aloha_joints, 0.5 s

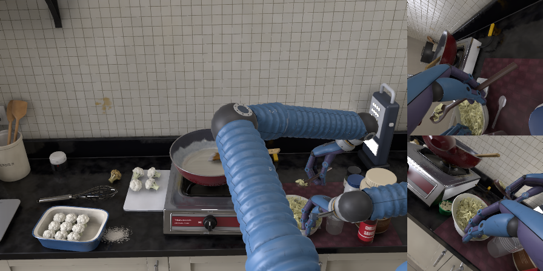R joints 81 27 -96 122 -150 75 -78, 587 114 66, 10 28 -96, 98 12 13, 4, tips 15 29 144, 23 46 141, 6 51 142, -11 55 137. L joints 102 15 -113 85 83 -103 123, 754 40 116, -23 9 -97, -49 -87 4, 0, tips 14 -36 144, 23 -49 142, 6 -44 141, -11 -50 137. Torso joints 426. Camera -429 408 1049, 85 1 -53, 0 -100 -3
[1.787, 0.254, -1.969, 1.483, 1.449, -1.797, 2.143, 0.00, 0.014, -0.036, 0.144, 0.023, -0.049, 0.142, 0.006, -0.044, 0.141, -0.011, -0.050, 0.137, 1.408, 0.464, -1.680, 2.135, -2.616, 1.310, -1.355, 0.03, 0.015, 0.029, 0.144, 0.023, 0.046, 0.141, 0.006, 0.051, 0.142, -0.011, 0.055, 0.137, 0.426]

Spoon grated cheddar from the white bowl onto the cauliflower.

[1.771, 0.310, -1.923, 1.529, 1.434, -1.709, 2.177, 0.00, 0.015, -0.050, 0.142, 0.021, -0.037, 0.138, 0.006, -0.041, 0.140, -0.011, -0.048, 0.136, 1.408, 0.464, -1.680, 2.134, -2.615, 1.310, -1.355, 0.11, 0.015, 0.025, 0.144, 0.024, 0.056, 0.142, 0.006, 0.058, 0.142, -0.011, 0.060, 0.137, 0.426]
